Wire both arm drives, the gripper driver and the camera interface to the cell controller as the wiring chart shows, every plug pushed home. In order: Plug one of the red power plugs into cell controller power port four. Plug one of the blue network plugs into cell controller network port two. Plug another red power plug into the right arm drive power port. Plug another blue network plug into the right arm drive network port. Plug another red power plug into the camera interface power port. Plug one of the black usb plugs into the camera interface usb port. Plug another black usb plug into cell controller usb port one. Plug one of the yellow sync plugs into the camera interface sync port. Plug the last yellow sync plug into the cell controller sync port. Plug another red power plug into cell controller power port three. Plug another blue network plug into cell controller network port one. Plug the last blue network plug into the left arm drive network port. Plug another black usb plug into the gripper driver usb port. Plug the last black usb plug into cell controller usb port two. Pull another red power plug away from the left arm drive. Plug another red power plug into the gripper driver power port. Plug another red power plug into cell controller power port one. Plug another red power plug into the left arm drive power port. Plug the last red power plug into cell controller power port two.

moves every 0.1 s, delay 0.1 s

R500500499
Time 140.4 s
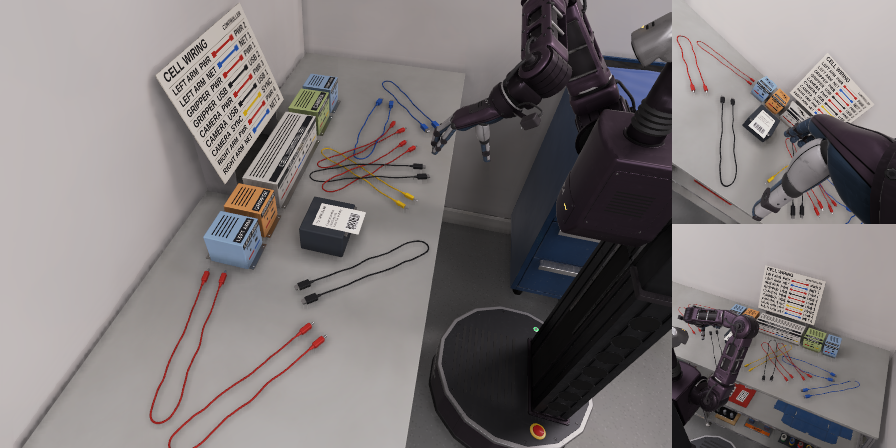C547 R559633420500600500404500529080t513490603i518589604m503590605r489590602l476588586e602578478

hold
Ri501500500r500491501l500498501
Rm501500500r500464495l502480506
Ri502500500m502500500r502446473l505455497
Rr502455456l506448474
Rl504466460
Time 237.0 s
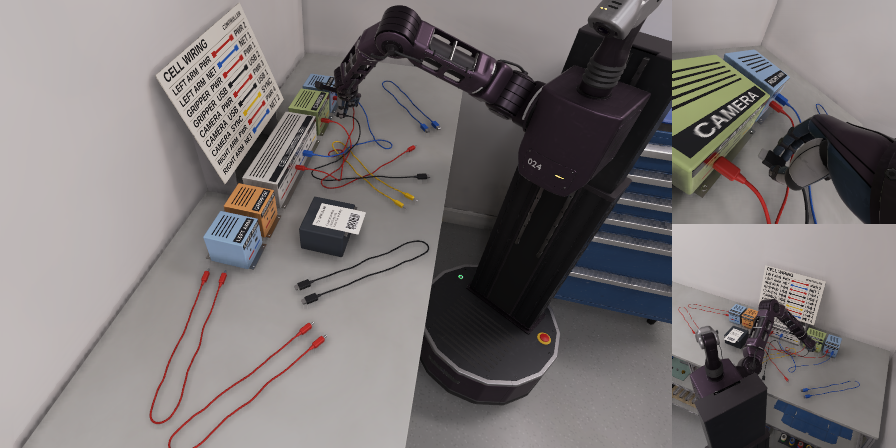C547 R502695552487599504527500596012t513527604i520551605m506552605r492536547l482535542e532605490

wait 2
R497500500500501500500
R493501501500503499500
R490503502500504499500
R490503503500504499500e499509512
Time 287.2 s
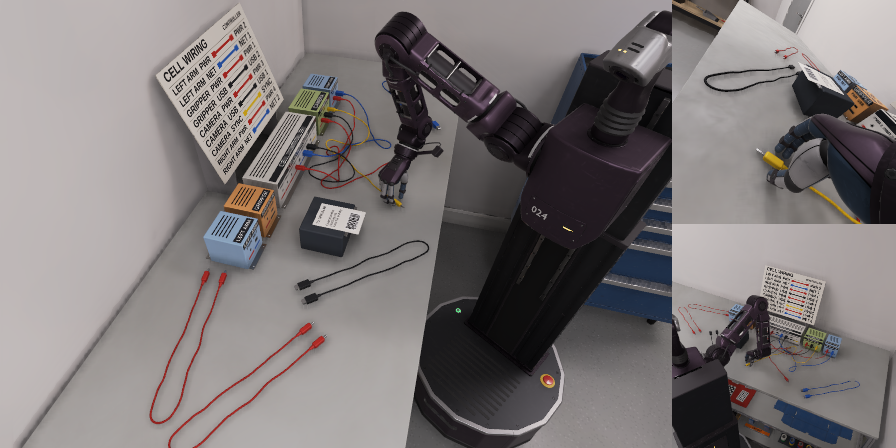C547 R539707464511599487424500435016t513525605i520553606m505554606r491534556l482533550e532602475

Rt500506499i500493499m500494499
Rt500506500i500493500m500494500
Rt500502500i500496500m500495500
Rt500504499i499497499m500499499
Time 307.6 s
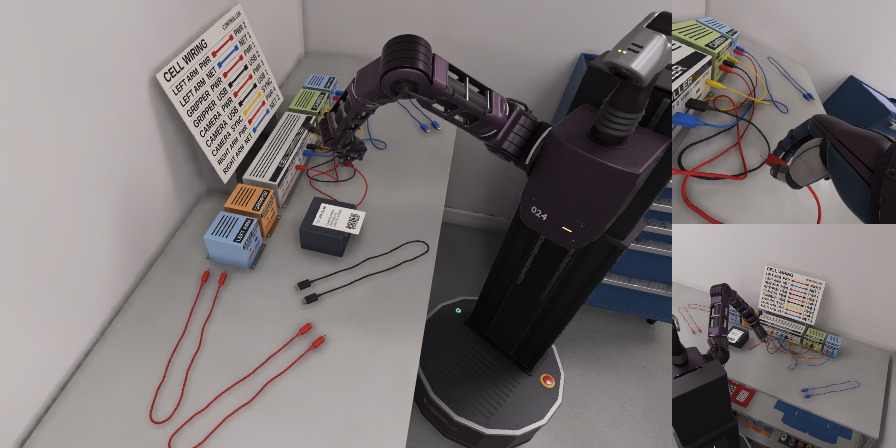C547 R500688479485598511557499582007t512529604i520549606m505549605r492535547l482535543e529595426

R460513491499476500500
R461517499499482500500
R469517504500488501500
R481511505500494501500
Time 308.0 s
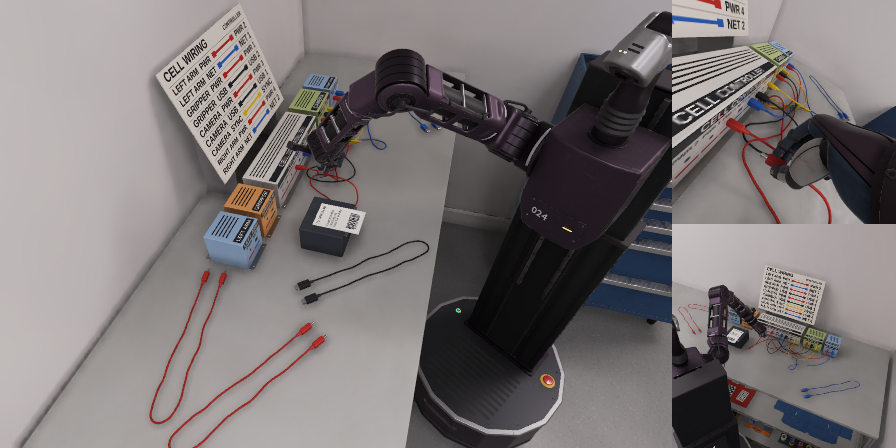C547 R485694475483598505530500595007t512529604i520549606m505549605r492535547l482535543e524602427

R492505503
hold
hold
hold
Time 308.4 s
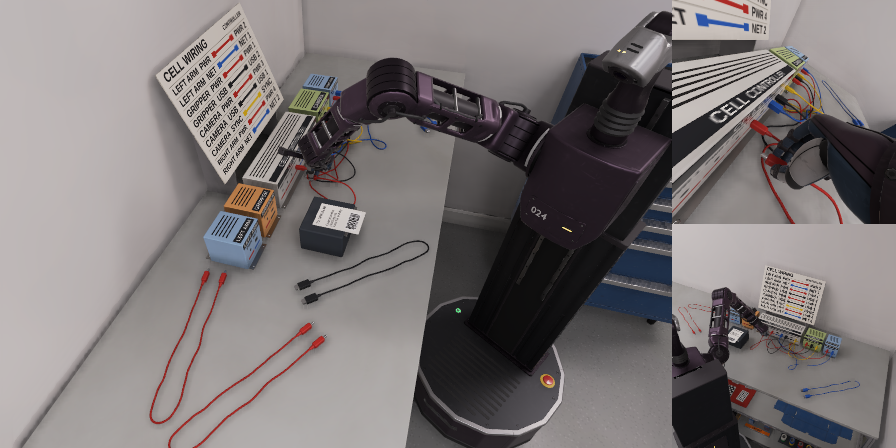C547 R481696476482598505527500596007t512529604i520549606m505549605r492535547l482535543e523604428

Rt501512496i499492497r499501500
R501499500500499500500
hold
hold
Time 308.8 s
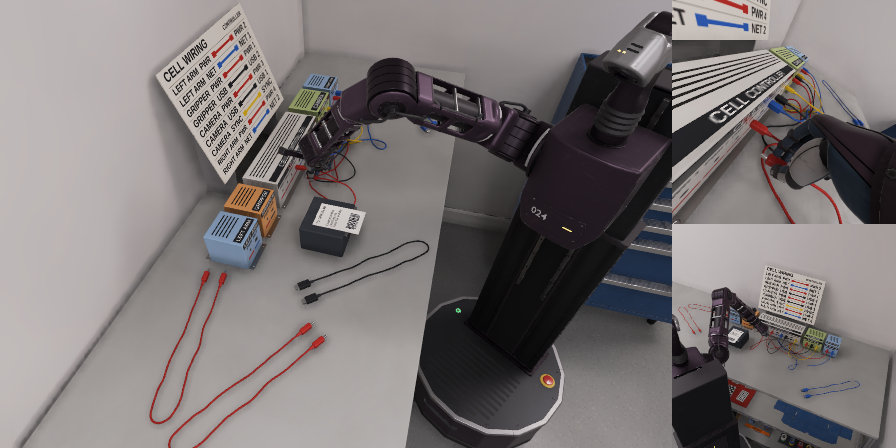C547 R481696476482598505526500597007t512529604i520548605m505549605r491536547l482535543e523604428

hold
hold
R502499500
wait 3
R497500501500502501500
R493501503500504501500
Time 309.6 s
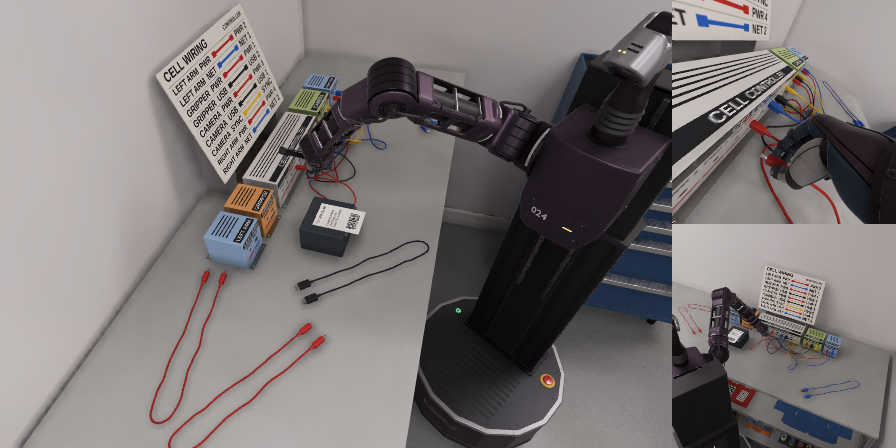C547 R481696476482598505526500597007t512529604i520548605m505549605r491536547l482535543e523604428

R490502504501505501500
R490502504501505501500
R491501504501504502500e496507509
R492500503500503502500e496506509
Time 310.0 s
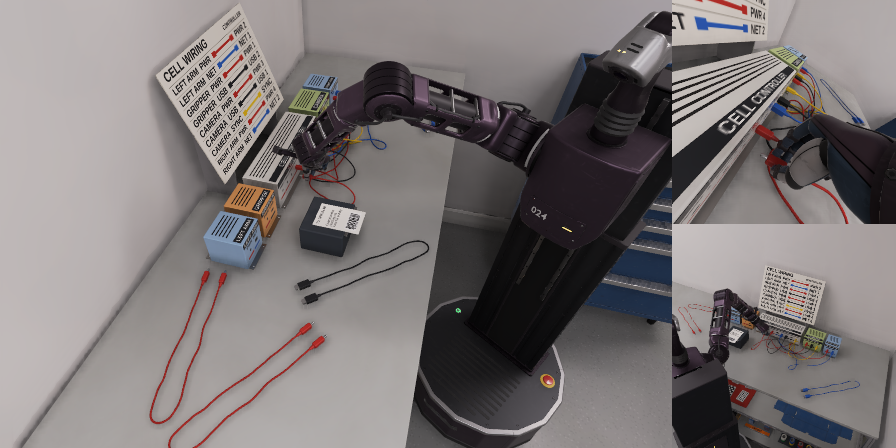C547 R477697478481598507532500595007t512529604i520548605m505549605r491536547l482535543e521607431

R493500503e497506506
R494500502e497507501
R494500502e497507500
R495499501e497507498
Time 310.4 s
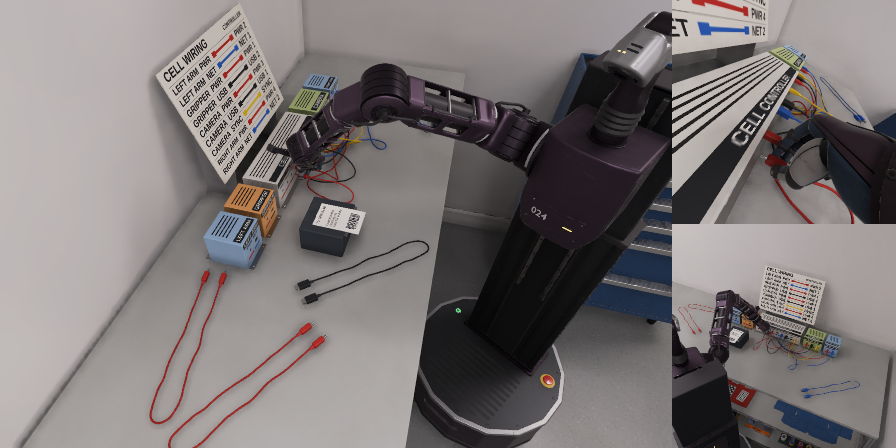C547 R474697479480598507534500594007t512529604i520548605m505549605r491536547l482535543e520609431

R496499501
R497499500
R498499500
R498499500e498506496
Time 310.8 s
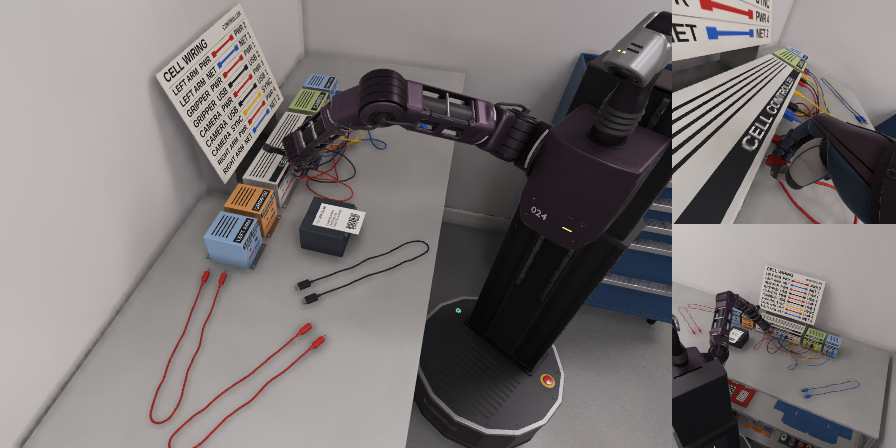C547 R472697479480598507534500594007t512529604i520548605m505549605r491536547l482535543e520611431

Re499504497
Rt503513496
hold
hold
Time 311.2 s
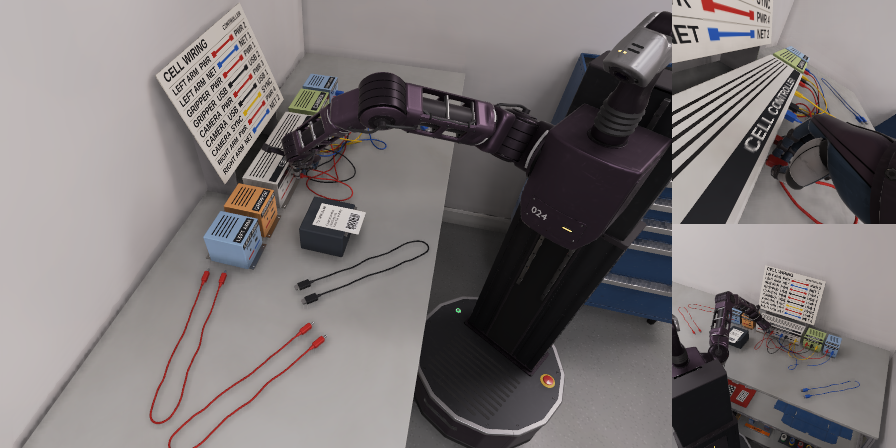C547 R471697479480598507534500594007t511529604i520548605m505549605r491536547l482535543e519612430

Rt504516495i498491496m500493497
Rt505523490i497487494m500489495
R498499500t505525489
R496500500t505525489i498486494m499488494
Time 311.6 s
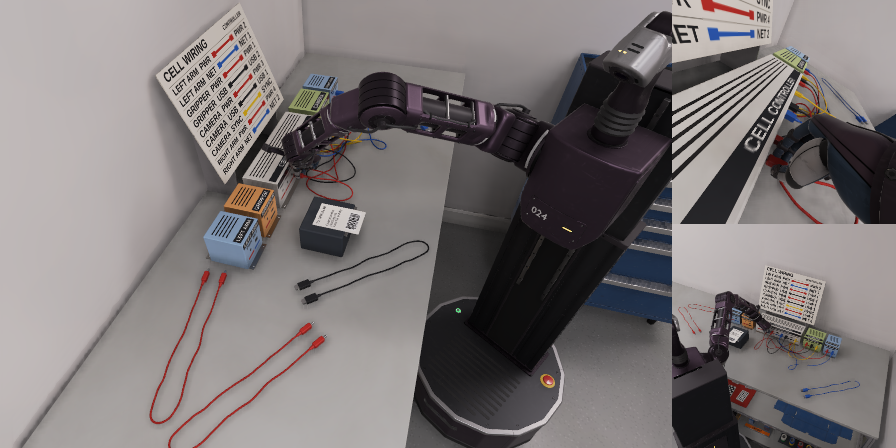C547 R471697479480598507534500594006t511529604i519548605m506549605r491536547l482535543e519612430

R495500500
R494500500e497507500
R492500500e498507498
R491500499e498508497
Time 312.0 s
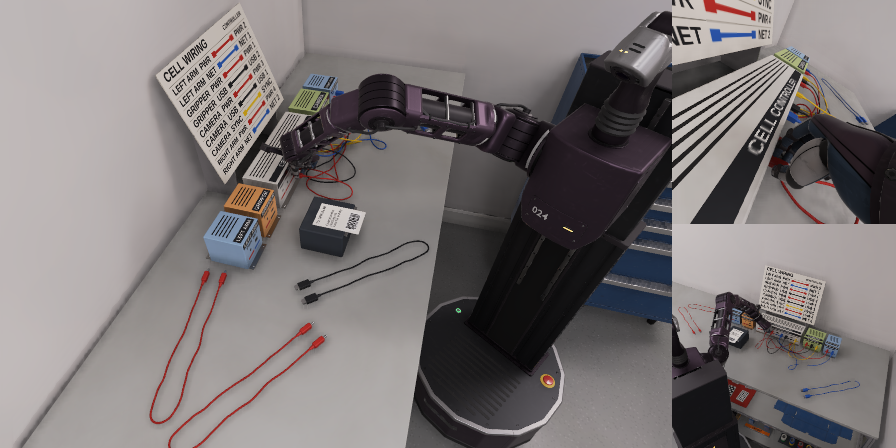C547 R470697480481598507534500594006t510529604i521547605m504549605r491536547l482535543e519613430

R491501499e497508499
R491501499t508525489e498507498
R493500499e498505500
hold
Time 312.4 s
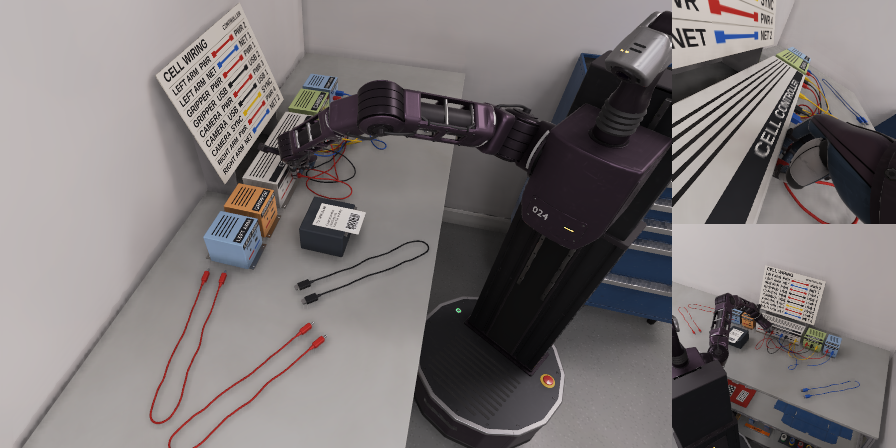C547 R469697480481598507535500594006t510529604i521547605m504549605r491536547l482535543e518616429

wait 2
R496500498t509526489i496486494
R500500498
R502499498
R504499498
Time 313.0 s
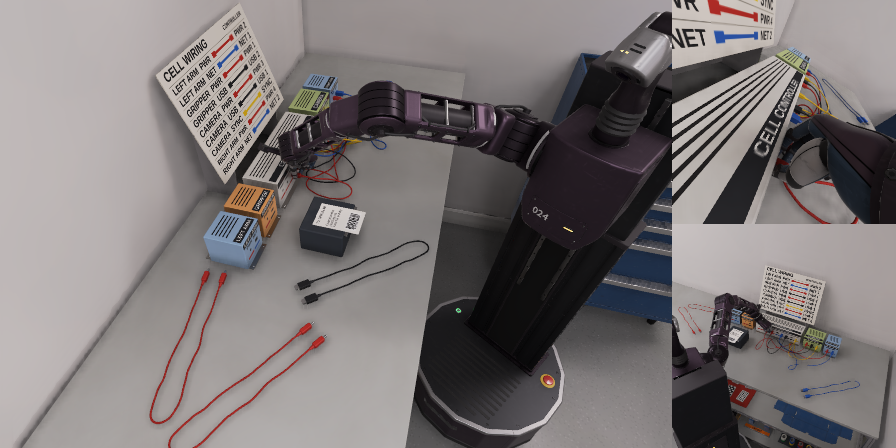C547 R469697480480598507534500594006t511529604i522547605m504549605r491536547l482535543e519614429

R504499499i495485493
hold
hold
Rt506526488i492484492m500489495
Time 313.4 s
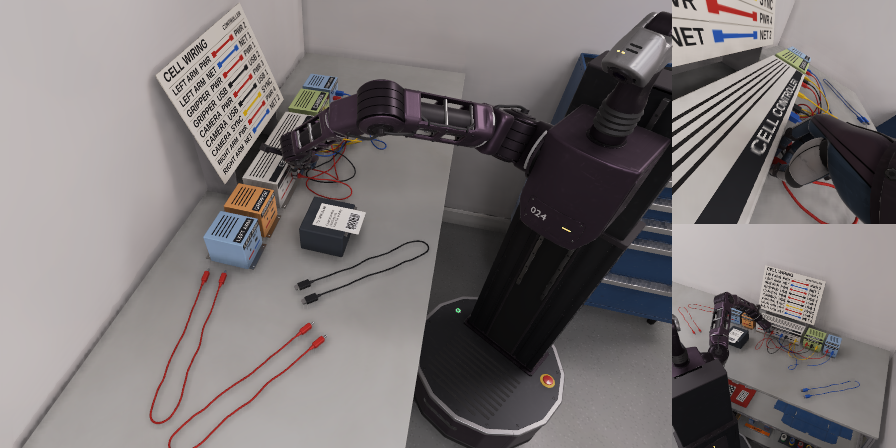C547 R470697480480598507534500594006t513529605i524547605m504548605r491536547l482535543e519614428

hold
hold
R501498499t504523490m500491496
R501497499t502510497i495494497m500496498
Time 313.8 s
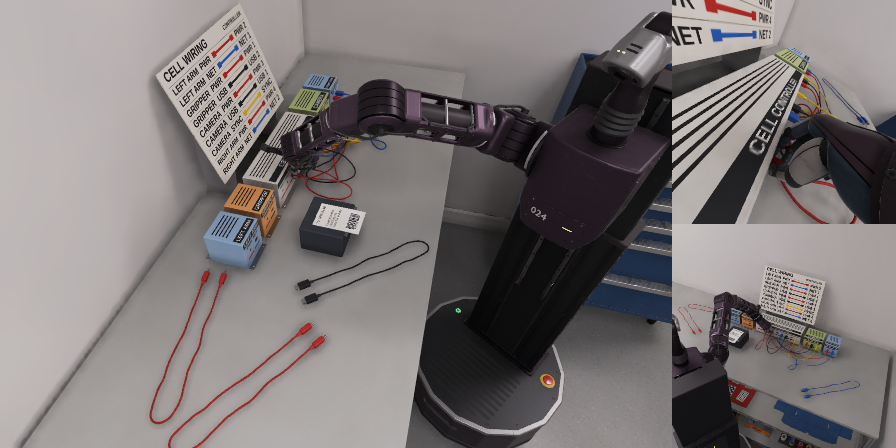C547 R470697480480598507534500594006t514528605i525546605m504548605r491536547l482535543e519614428

R501496499t500499500i500501500m500501500
R502494499t500497500i501503500m500503500
R504488498t500496500i502504500m499505500
R506483498t500496500i500507500m500506500r500498502l500499503
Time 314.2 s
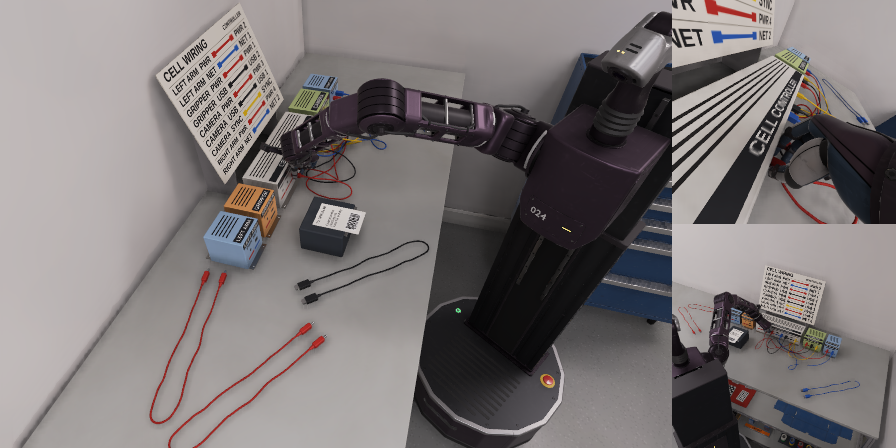C547 R470696480480598507534500594011t514526605i525548605m505551605r491536547l482535543e520612428

R509481498t499498500i497506500m500503500r500499503
R510482497m501501500r500498506l501498505
R508488498t499501500i496501501l500499503
Rr500500503l500500502
